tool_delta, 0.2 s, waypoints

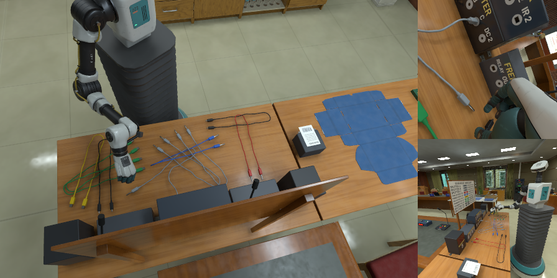R -274 1144 369, -30 93 -23, 60 0 -80, 15, tips 15 26 124, 15 68 125, 6 43 74, -10 40 66, -22 39 60. Base. Camera 1231, 7 89 45, 100 -8 0

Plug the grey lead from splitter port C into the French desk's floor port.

R513498507501493501499t500500500i500500500m500500500r500500499l500500500 B500500500
